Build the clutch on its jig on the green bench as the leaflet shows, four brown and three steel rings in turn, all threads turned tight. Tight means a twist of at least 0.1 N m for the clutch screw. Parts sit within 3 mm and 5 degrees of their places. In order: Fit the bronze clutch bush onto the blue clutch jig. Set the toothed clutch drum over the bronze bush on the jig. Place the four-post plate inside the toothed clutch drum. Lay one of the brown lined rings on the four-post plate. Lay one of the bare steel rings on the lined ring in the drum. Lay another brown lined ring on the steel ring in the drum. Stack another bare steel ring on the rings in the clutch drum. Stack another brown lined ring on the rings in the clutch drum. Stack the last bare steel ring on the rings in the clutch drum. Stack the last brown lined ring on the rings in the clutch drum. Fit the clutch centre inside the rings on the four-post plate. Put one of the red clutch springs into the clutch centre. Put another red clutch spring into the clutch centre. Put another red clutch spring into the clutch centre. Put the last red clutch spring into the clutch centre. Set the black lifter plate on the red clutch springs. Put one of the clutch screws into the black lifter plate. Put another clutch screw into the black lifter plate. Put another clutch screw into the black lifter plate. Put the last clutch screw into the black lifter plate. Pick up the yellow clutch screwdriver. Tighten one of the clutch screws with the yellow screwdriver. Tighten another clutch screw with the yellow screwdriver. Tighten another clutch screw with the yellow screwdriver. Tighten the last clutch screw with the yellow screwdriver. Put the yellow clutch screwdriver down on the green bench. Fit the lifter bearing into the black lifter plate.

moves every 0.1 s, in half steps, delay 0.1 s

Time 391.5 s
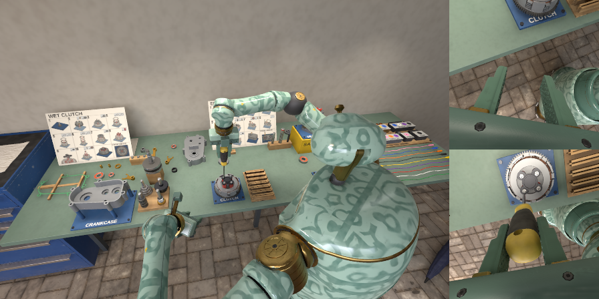C542 R502648405500600500599500515032e570597430 L474673353529573561590500457042e476632248

R502532501500516500500e497526513
R502530501
R500520500500528500500
R500508500502574501500
R499504502500610503500
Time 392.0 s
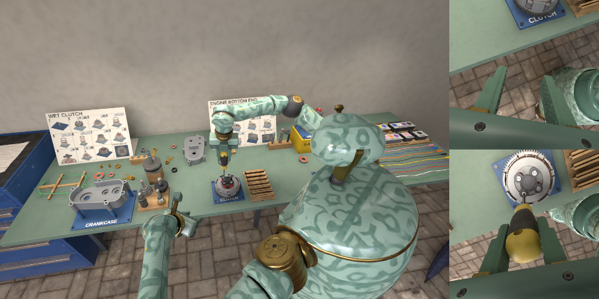C542 R502654405500600500600500495032e570602432 L474673353529573561590500457042e476632248

R499504502499624502500
R497504503499626502500
R499504502499628502500
R500504503500626503500e498520509
R500504503502626501500
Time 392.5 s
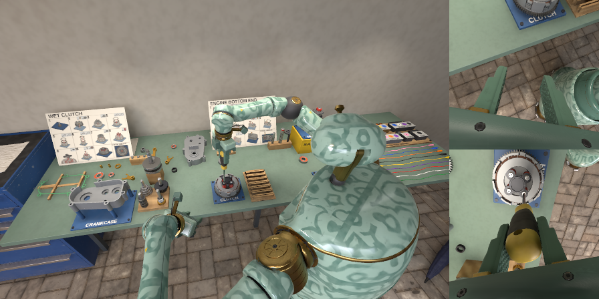C542 R501654405500600500540500409032e569604432 L475673353529573561590500457042e476632248

R502504504500626500500
R502506504499626502500
R503506503502626501500
R503506503500626500500
R502506501500602500500
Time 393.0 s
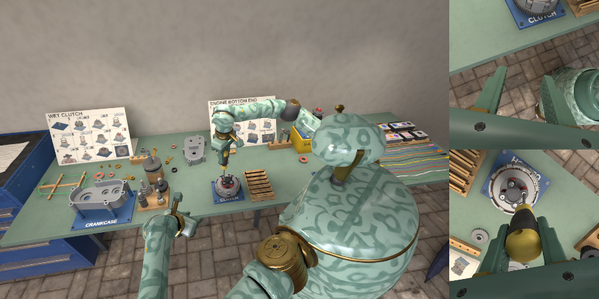C542 R502654405499600500436499423032e569608434 L475673353529573561590500457042e476632248

R502506501501554498500
hold
hold
R502506501501494498500
R502504501501486498500
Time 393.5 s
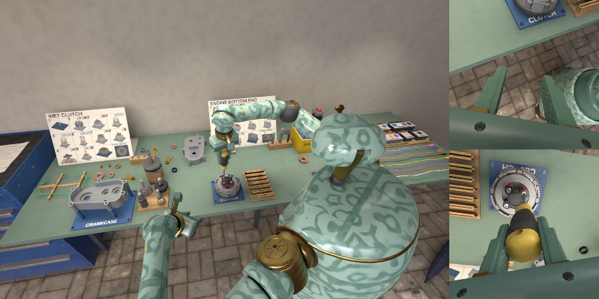C542 R502654405499600500414499448032e568609434 L475673353529573561590500457042e476632248

R502498501501488498500
R502490501501492498500
R502478501501488498500
R505470504500474500500
R509478505500442500500e509486502
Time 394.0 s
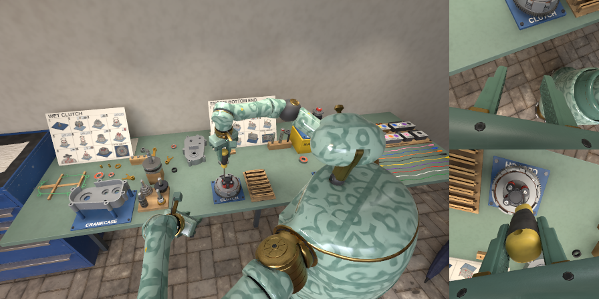C542 R502651406500600500421500439032e569607433 L474673353529573561590500457042e476632248

R511488509500414500500e512490507
R511494512501396498500
R511494512501390498500
R512494510500390500500
R511494512500388500500
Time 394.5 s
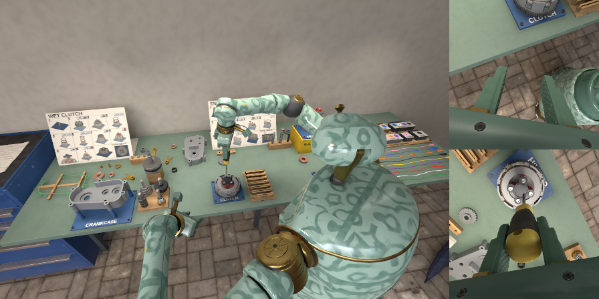C542 R504649408500600500492500400032e571603434 L474673353529573561590500457042e476632248

R512494513501388498500
R512494513501388498500
R512494510501390498500
R512494513500388500500
R512494513501390498500e514496509
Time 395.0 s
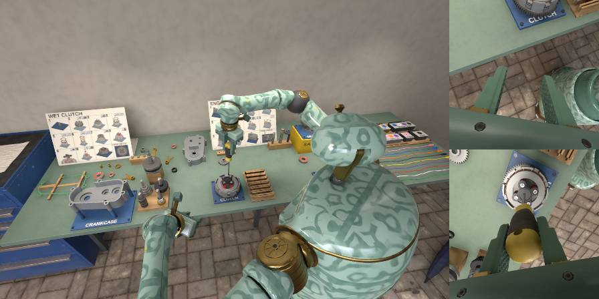C542 R507648412500600500579500439032e576599436 L474673353529573561590500457042e476632248

R512494510501394498500
R509494508500414497500
R506496505500440497500
R505498504500468500500
hold
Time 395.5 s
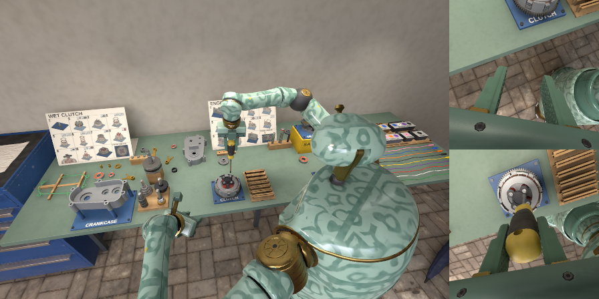C542 R509647414501600500600499509032e578598437 L474673353529573561590500457042e476632248

hold
R501498498500500500500
R500502497500504500500
R501516498500532500500
R500530500500558500500
R500532500500546500500
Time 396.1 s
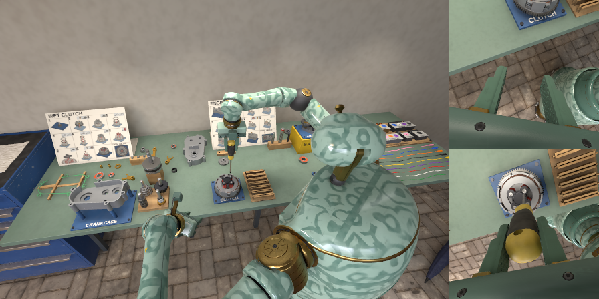C542 R509648414500600500600500503032e578598438 L474673353529573561590500457042e476632248

R500526500500526500500
R500514500500548500500
R500504500500588503500
R499504502500612503500
R500504503499618502500
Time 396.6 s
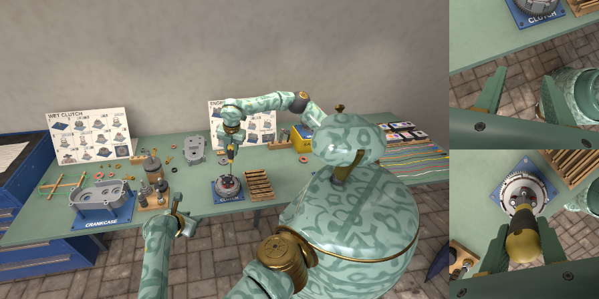C542 R509653414500600500589500454032e578602439 L475673353529573561590500457042e476632248

R500504503499616502500
R500504503499618502500
R500504503499618502500e496522507
R502504501499616502500
R502504501499616502500
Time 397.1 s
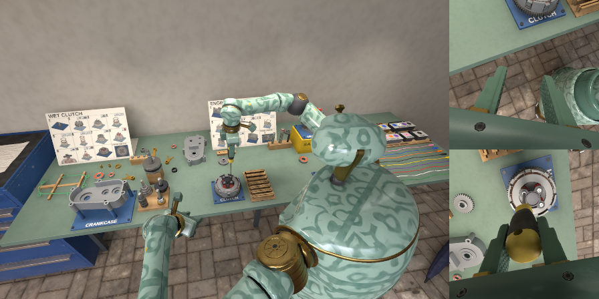C542 R509653415500600500504500400032e577605440 L475673353529573561590500457042e476632248

R502504501499616502500
R503506503499618502500
R502506501499618502500
R503506500499618502500e496530507
R503506500499618502500
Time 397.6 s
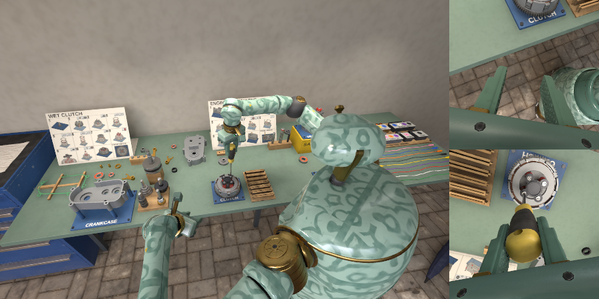C542 R509653415500600500416500446032e577609442 L475673353529573561590500457042e476632248

R503506500499616502500
R503506500499616502500
R503506500499618502500
R501506498499618502500
R501506498499618502500
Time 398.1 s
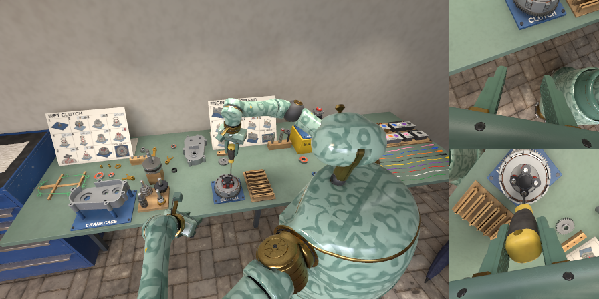C542 R510653415500600501411499545032e576614442 L474673353529573561590500457042e476632248

R501506498499616502500
R501506498499616502500
R501506498499610502500
R501496498499570502500
R501488498498520499500
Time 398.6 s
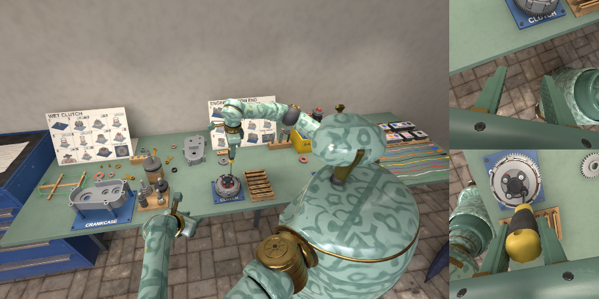C542 R510653415500600501493499600032e574620442 L475673353529573561590500457042e476632248

R502486501498456499500e501488498
R502488501501406498500e506480500
R502492501500380500500
R500494503501376498500
R500494503501376498500
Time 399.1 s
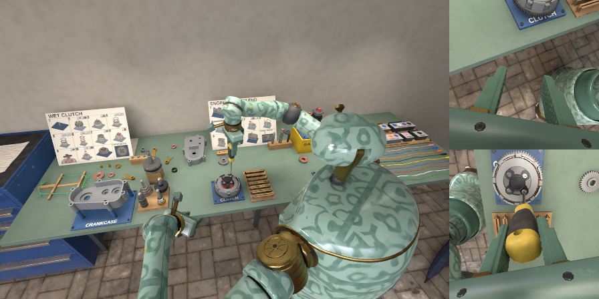C542 R510651415500600500451500587032e575616442 L474673353529573561590500457042e476632248

R499494502500376500500
R500494500500376500500
R500494500500374500500
R499494502501376498500e505482497
R497494500501376498500
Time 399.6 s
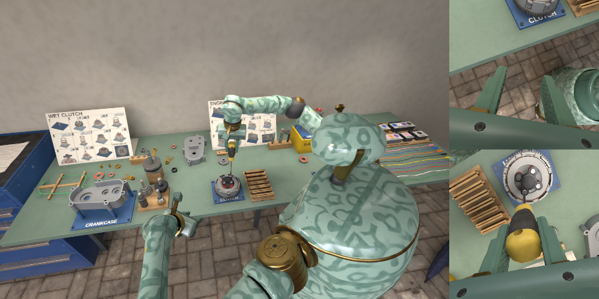C542 R510650415500600500400500494032e577609441 L474673353529573561590500457042e476632248

R498494499501376498500
R500494497500374500500
R500494497500376500500
R498494499500374500500
R500494497501374498500
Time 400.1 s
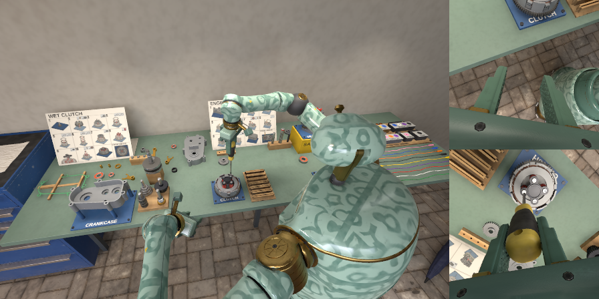C542 R509649415500600500462500408032e577604440 L475673353529573561590500457042e476632248

R500494497501376498500
R501494498501376498500e501490496
R503494497500376500500
R503496497500374500500
R503496497501374498500
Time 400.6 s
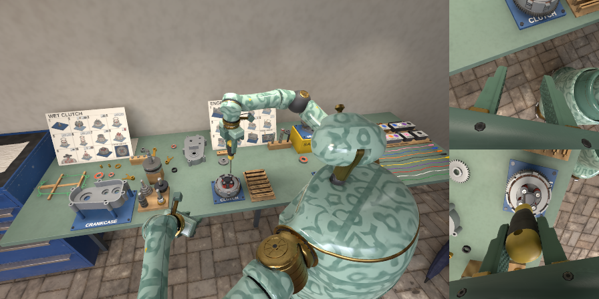C542 R509648414500600500566500425032e578600438 L474673353529573561590500457042e476632248

R503494497501374498500
R503494500501382498500
R503496500500424500500
R503498500500472500500
hold
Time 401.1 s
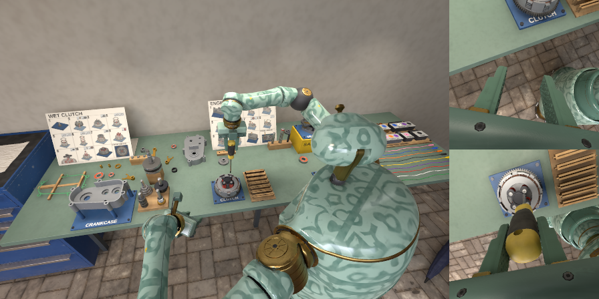C542 R509647414500600500599500514032e579597437 L474673353529573561590500457042e476632248

hold
R500514500500506500500
R500530500500510500500
R500534500
R500526500500512500500
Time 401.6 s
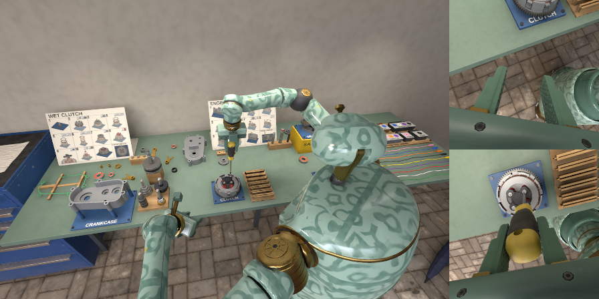C542 R509650414500600500599500513032e579599438 L474673353529573561590500457042e476632248

R500514500500550500500
R499504502499594502500e496520507
R499502502499618502500
R499502502499624502500
R499502502500624503500
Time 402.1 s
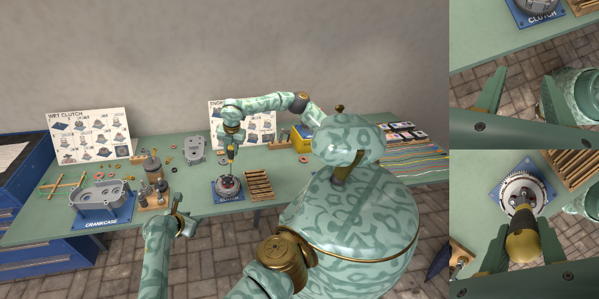C542 R509653414500600500591500458032e578603439 L475673353529573561590500457042e476632248

R502502501500626503500
R500504503500626503500
R500504503499626502500
R500504503499624502500
R503504503500626503500
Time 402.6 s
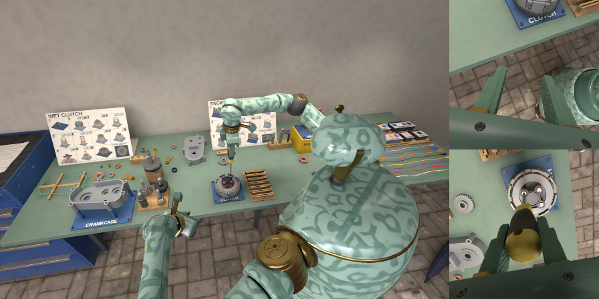C542 R509653415500600500503500400032e577605440 L475673353529573561590500457042e476632248

R503504503500626503500e496526507
R502504501499624502500
R502504501499624502500
R503504500499624502500
R503504500499626502500
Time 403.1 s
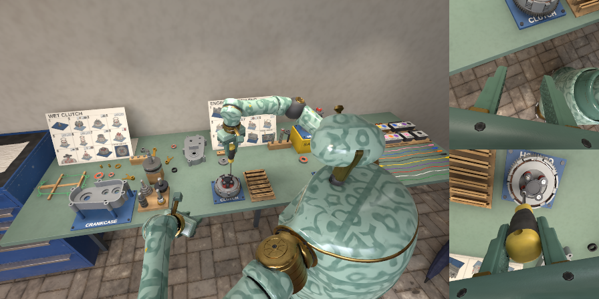C542 R509653415500600500412500453032e576610442 L475673353529573561590500457042e476632248

R503504500499626502500
R503504500499624502500
R504504498499626502500
R503504497499626502500e493534502
R503506497499626502500
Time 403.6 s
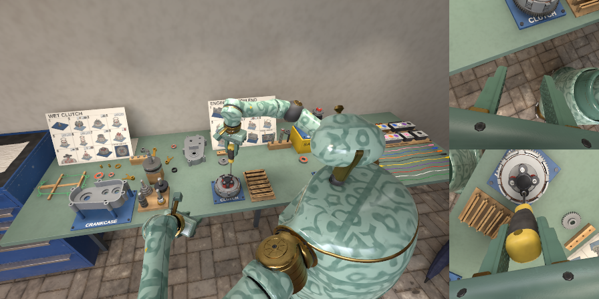C542 R510653415500600501419499558032e576615442 L474673353529573561590500457042e476632248

R501506498499624502500
R501504498499618502500
R501496498497576500500
R501486498498524499500
R502484501500456500500
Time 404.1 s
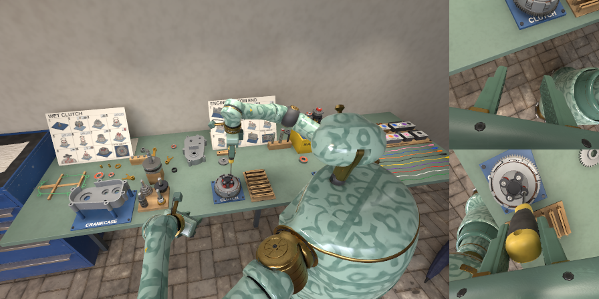C542 R510653415500600500503500600032e574621442 L474673353529573561590500457042e476632248

R502488501501406498500
R502492501501382498500
R500494503500376500500
R499494502500374500500e506480500
R499494502501376498500
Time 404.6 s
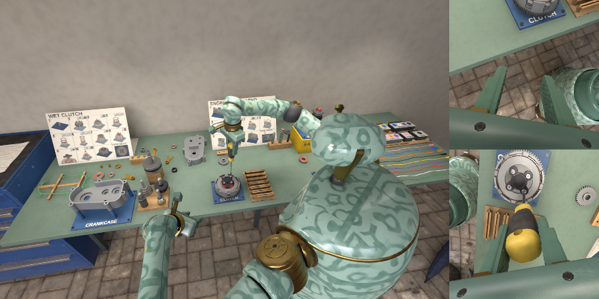C542 R510651415500600500433500574032e575614442 L474673353529573561590500457042e476632248

R500494500501376498500
R500494500500376500500
R500494500500374500500
R497494500501376498500
R497492500501374498500
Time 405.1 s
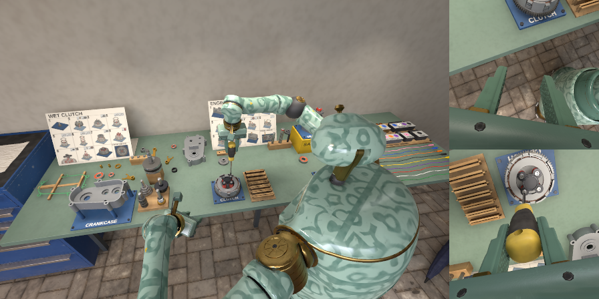C542 R510650415500600500404500473032e577608441 L474673353529573561590500457042e476632248

R498494499501374498500e501488496
R500494497500376500500
R500494497500374500500
R500494497500376500500
R500494497501376498500
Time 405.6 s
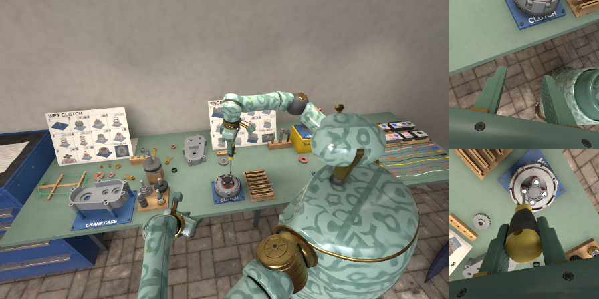C542 R509649415500600500483500401032e577604440 L474673353529573561590500457042e476632248

R501494498501374498500
R501494498501374498500
R503494497501376498500
R503496497501374498500
R504496498501376498500
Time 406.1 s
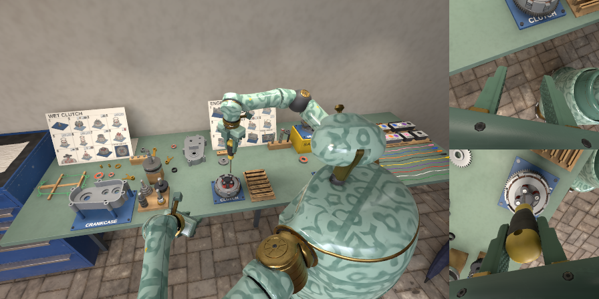C542 R509648415500600500582500442032e578599438 L474673353529573561590500457042e476632248

R504494498500384500500
R503496500498426499500
R500498500501470498500
hold
R501498498
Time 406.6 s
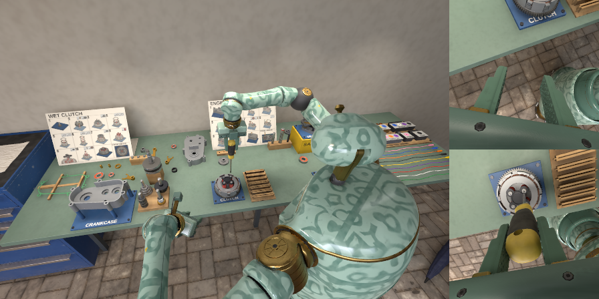C542 R509647414500600500599500517032e579597437 L475673353529573561590500457042e476632248

R503500500
R503514500499500502500
R500528500
R500532500
R500526500498508499500e494522508
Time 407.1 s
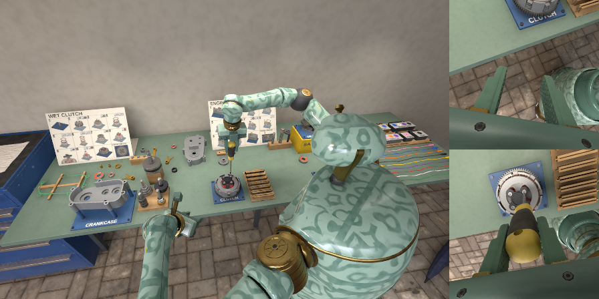C542 R509650414500600500599500517032e579598438 L474673353529573561590500457042e476632248

R500514500500548500500e496520507
R500504500499594502500
R499502502500620503500
R499502502499626502500
R499502502499626502500
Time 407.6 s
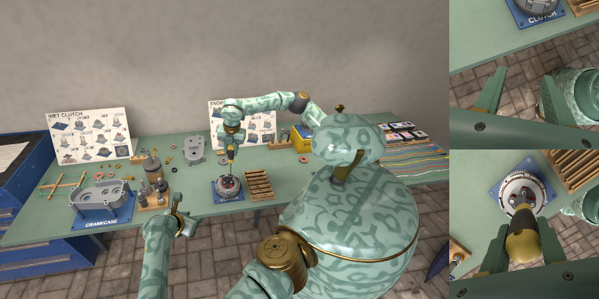C542 R509653414500600500593500462032e578603440 L474673353529573561590500457042e476632248

R499502502500626503500
R500502503500626503500
R500502503500626503500
R500502503500626503500e498522509
R503502503500626503500
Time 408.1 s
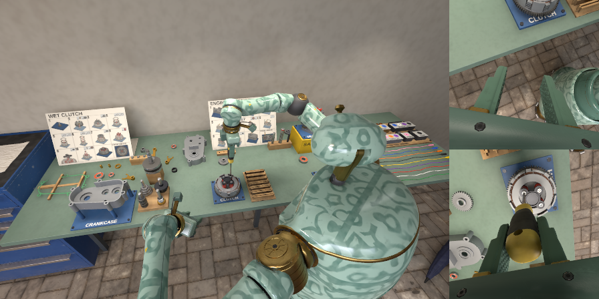C542 R509653415500600500506500400032e577605440 L475673353529573561590500457042e476632248

R503502503500624503500
R503502503499624502500
R502504501499626502500
R502504501500626500500
R503504500500626500500
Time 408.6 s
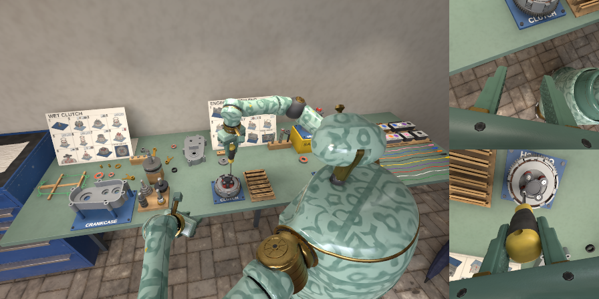C542 R509653415500600501413500451032e577610442 L475673353529573561590500457042e476632248

R503504500499626502500e492530504
R504504498500626503500
R504504498499626502500
R504504498499626502500
R501504498499624502500
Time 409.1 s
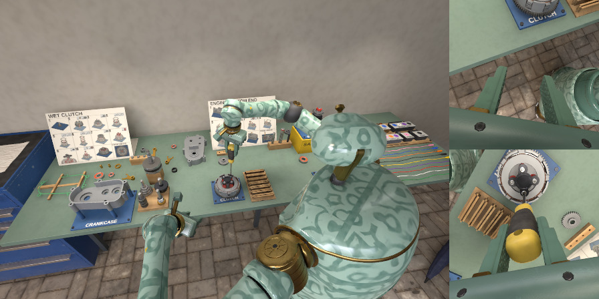C542 R510653415500600501419499558032e575616442 L475673353529573561590500457042e476632248

R501504498499624502500
R500502497499618502500e496514499
R501494498500576500500
R501486498498522499500
R503484500498456499500
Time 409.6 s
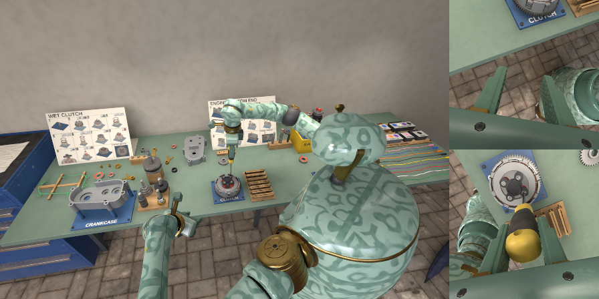C542 R510653415500600500503500600032e574619442 L474673353529573561590500457042e476632248

R502488501501404498500
R500492503503380500500
R499492502500376500500
R500494500500376500500
R500494503501374498500e504484498
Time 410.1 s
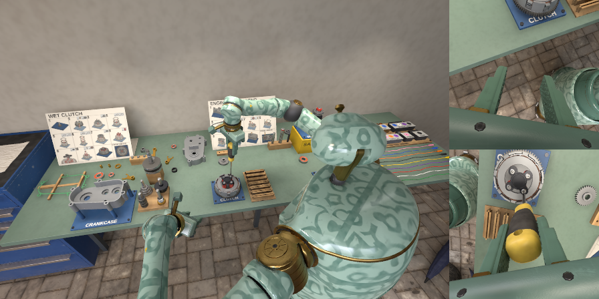C542 R510651415501600501433500575032e575613442 L474673353529573561590500457042e476632248

R499494502501374498500
R499494502501376498500
R498494499500376500500
R501494498500376500500
R498494499501374498500
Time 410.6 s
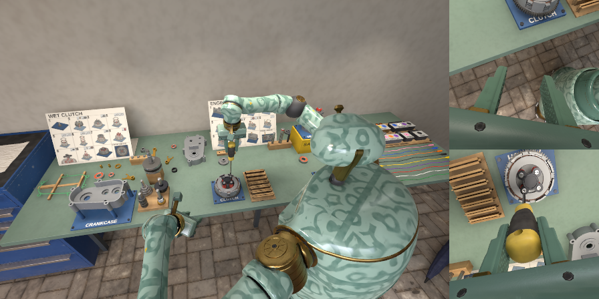C542 R509650415500600501404500473032e577607441 L474673353529573561590500457042e476632248

R498494499501374498500
R498494499501376498500
R500494497500376500500
R500494497500376500500
R501496498501374498500
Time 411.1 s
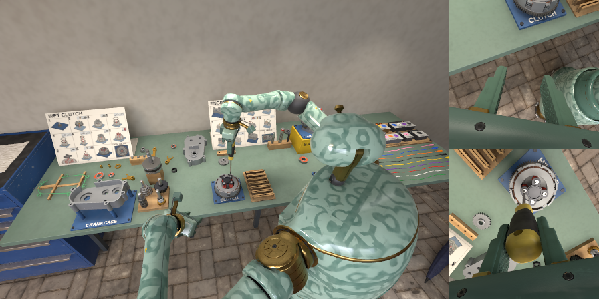C542 R509649415499600500483500401032e578602439 L474673353529573561590500457042e476632248

R501494498501374498500
R503494497501374498500
R503494497501376498500e500494497
R503494497501376498500
R503494497501374498500
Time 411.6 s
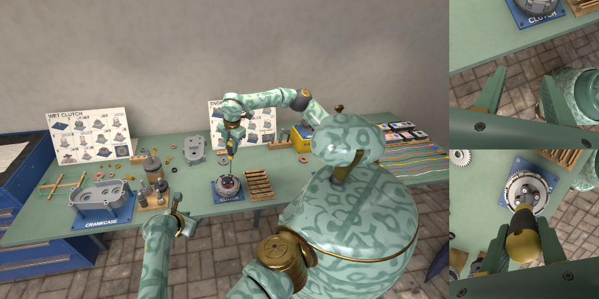C542 R509648415499600500581500442032e579599438 L474673353529573561590500457042e476632248

R503496497501382498500
R501496498498424499500
R502498501498470499500
R502498501500494500500
hold
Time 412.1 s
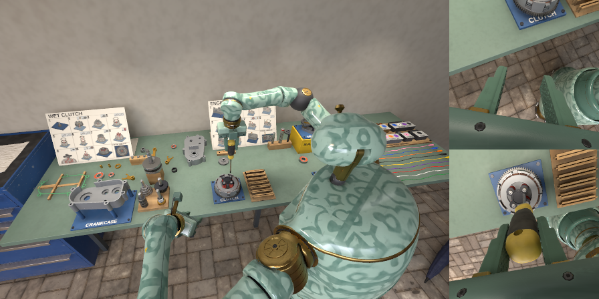C542 R509647414500600499599500517032e579597437 L474673353529573561590500457042e476632248

R501500498
R501516498500506500500
R500530500500510500500
R500534500500508500500
R500526500500512500500
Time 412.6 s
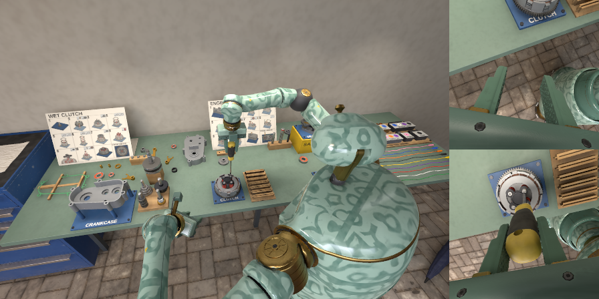C542 R509650414500600499599500514032e579599438 L474673353529573561590500457042e476632248

R500514500500550500500
R500504500499594502500
R499502502500618503500
R499502502499622502500
R499502502499626502500e499518507
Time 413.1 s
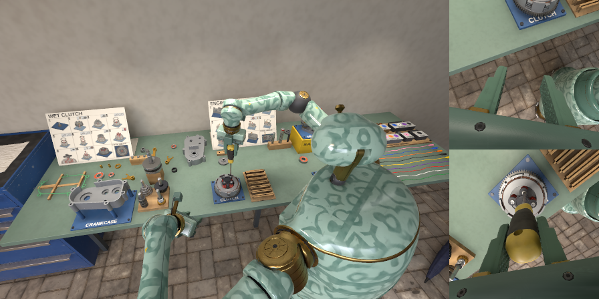C542 R509654414500600500591500459032e578602439 L474673353529573561590500457042e476632248

R500502503500626503500
R500502503500626503500
R500502503500626503500
R500502503500624503500
R503502503500624503500
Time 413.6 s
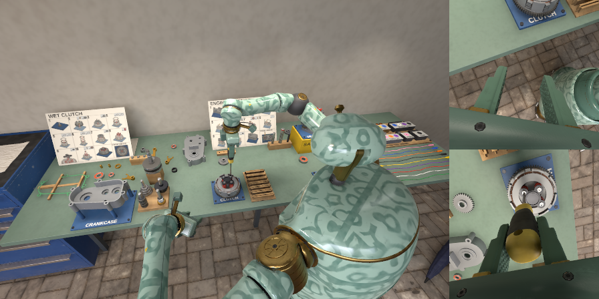C542 R509654415499600500503500400032e578605440 L475673353529573561590500457042e476632248

R503502503500624503500e496522507 Le502500501
R503502503499626502500
R503502503499626502500
R503502503499626502500
R503502500500626503500
